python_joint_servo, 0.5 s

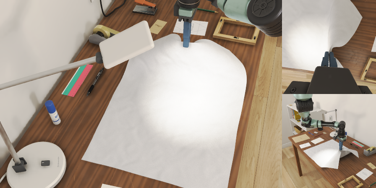R joints -30 51 112 112 -42 -92 -46, 305 -197 868, 7 6 -100, -69 -71 -9, 2. Torso joints 720. Camera 738 526 1593, -22 -62 -75, -90 42 -8
arm.servo_j([-0.515, 0.889, 1.951, 1.947, -0.737, -1.598, -0.811])
arm.gripper.move(0.002)
torso.move(0.720)

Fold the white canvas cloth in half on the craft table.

arm.servo_j([-0.709, 1.044, 1.957, 1.894, -0.808, -1.507, -0.580])
arm.gripper.move(0.001)
